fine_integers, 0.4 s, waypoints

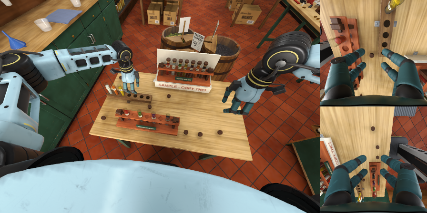R 384 -221 312, 0 0 -100, -100 2 0, 30, tips 19 -23 131, 19 23 131, -19 23 131, -19 -23 131. L 507 226 183, -2 -1 -100, 100 0 -2, 36, tips 19 26 131, 19 -26 131, -19 -26 131, -19 26 131. Base. Head 9 59. Camera 120 11 686, 50 8 -86, 16 -99 0
38391,-22089,31170,-22037,22386,-17,3008,1854,-2309,13090,1857,2319,13108,-1857,2298,13118,-1857,-2280,13104,50712,22633,18334,-22193,-22175,304,3593,1862,2577,13076,1857,-2636,13091,-1857,-2596,13098,-1857,2611,13113,0,0,0,1584,10373

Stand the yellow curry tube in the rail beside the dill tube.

38393,-22101,31166,-22049,22396,-34,2957,1854,-2289,13085,1857,2364,13135,-1857,2239,13042,-1857,-2241,13042,55356,32141,17414,-22264,-22236,91,3644,1862,2567,13077,1857,-2646,13085,-1857,-2568,13095,-1857,2580,13109,-8,20,0,1603,10367
